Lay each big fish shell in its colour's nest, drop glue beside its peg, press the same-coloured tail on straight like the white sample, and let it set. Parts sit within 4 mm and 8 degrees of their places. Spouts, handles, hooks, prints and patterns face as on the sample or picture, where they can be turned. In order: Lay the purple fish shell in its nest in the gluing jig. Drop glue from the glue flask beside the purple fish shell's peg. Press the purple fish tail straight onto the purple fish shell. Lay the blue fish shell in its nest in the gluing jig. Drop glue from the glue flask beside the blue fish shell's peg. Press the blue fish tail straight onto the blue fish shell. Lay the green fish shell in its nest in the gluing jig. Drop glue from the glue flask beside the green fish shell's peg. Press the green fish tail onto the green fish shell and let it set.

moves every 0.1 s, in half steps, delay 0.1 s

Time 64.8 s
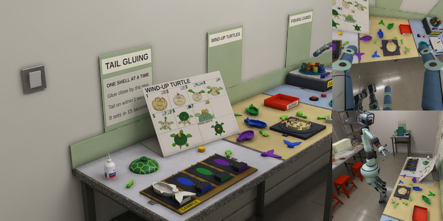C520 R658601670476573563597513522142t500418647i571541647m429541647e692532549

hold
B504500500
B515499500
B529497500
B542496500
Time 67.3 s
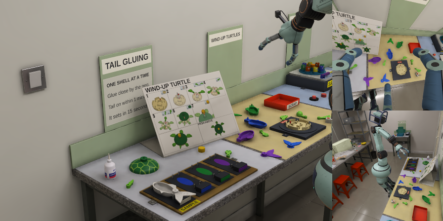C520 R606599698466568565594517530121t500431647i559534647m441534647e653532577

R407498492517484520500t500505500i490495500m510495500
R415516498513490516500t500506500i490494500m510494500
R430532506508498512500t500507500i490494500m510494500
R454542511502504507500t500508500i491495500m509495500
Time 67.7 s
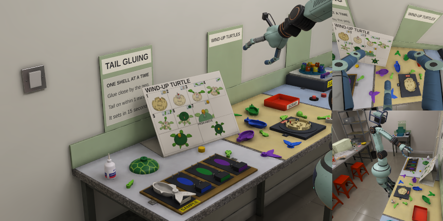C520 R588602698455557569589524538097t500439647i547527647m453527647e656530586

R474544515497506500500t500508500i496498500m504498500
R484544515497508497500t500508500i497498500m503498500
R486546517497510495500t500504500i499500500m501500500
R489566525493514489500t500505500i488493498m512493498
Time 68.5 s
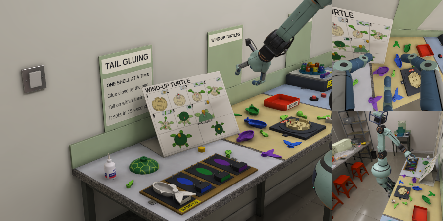C520 R584633709480569570598513516067t500456646i535520646m465520646e636530616

R507600529490522475500
R505598528490522475500i503502500
R506596526490522475500
R505594525489522472500
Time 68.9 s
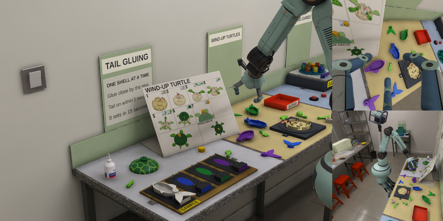C520 R587654715505576565600494499079t500452647i541524647m459524647e619538634

R501590524489522472500
R496580523491520477500
R495570522491518479500
R494556519493516484500
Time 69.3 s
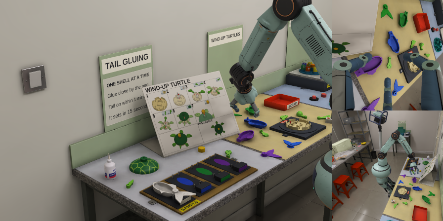C520 R587673720529577557596475485080t500452647i542524647m459524647e603553648

R493540515495512488500
R495526509497508492500
R498514506498504496500
R497506503
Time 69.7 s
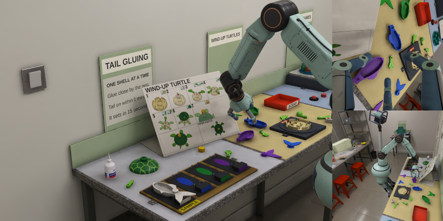C520 R586679722538576552592468479080t500452647i542524647m459524647e598561653

hold
R500500500500500500500
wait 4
E500509
E500533
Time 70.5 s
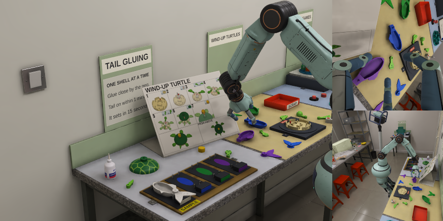C520 R586679722538576552592468479080t500452647i542524647m459524647e598561653

E500564
E500589
E500595
E500580
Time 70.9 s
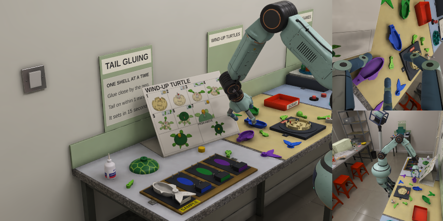C520 R586679722538576552592468479080t500452647i542524647m459524647e598561653

hold
hold
hold
hold
